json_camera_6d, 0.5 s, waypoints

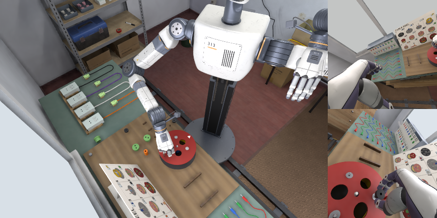R 27 216 1148, 7 58 81, 32 76 -57, 19, tips 16 29 124, 24 63 125, 6 62 125, -10 43 56, -22 42 51. L 462 -87 775, 7 58 81, 46 -74 49, 96, tips 15 12 123, 21 -106 124, 4 -106 125, -13 -107 122, -28 -104 102. Base. Camera 1177, -7 -58 -81
{"right": {"position": [0.027, 0.216, 1.148], "rotation": [0.944, -0.304, 0.132, 0.323, 0.756, -0.569], "gripper": 0.019, "thumb": [0.016, 0.029, 0.124], "index": [0.024, 0.063, 0.125], "middle": [0.006, 0.062, 0.125], "ring": [-0.010, 0.043, 0.056], "little": [-0.022, 0.042, 0.051]}, "left": {"position": [0.462, -0.087, 0.775], "rotation": [-0.887, -0.337, 0.316, 0.457, -0.740, 0.493], "gripper": 0.096, "thumb": [0.015, 0.012, 0.123], "index": [0.021, -0.106, 0.124], "middle": [0.004, -0.106, 0.125], "ring": [-0.013, -0.107, 0.122], "little": [-0.028, -0.104, 0.102]}, "base": [0.000, 0.000, 0.000]}

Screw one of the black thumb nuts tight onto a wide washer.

{"right": {"position": [0.026, 0.221, 1.155], "rotation": [0.944, -0.305, 0.129, 0.323, 0.762, -0.561], "gripper": 0.005, "thumb": [0.016, 0.045, 0.119], "index": [0.023, 0.057, 0.124], "middle": [0.006, 0.054, 0.122], "ring": [-0.010, 0.043, 0.056], "little": [-0.021, 0.041, 0.051]}, "left": {"position": [0.462, -0.087, 0.775], "rotation": [-0.887, -0.337, 0.316, 0.457, -0.740, 0.493], "gripper": 0.096, "thumb": [0.015, 0.012, 0.123], "index": [0.021, -0.106, 0.124], "middle": [0.004, -0.106, 0.125], "ring": [-0.013, -0.107, 0.122], "little": [-0.028, -0.104, 0.102]}, "base": [0.000, 0.000, 0.000]}
